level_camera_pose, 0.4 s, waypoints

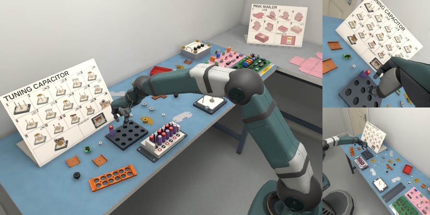R -147 688 807, 1 100 0, -82 1 58, 14, tips 15 26 124, 15 67 126, 6 43 74. Base. Camera 797, 2 60 80, 100 -3 0
R463672452501600500418501558014t500500500i500500500m500500500 B500500500

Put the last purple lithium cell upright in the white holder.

R451680455500600500417500556013
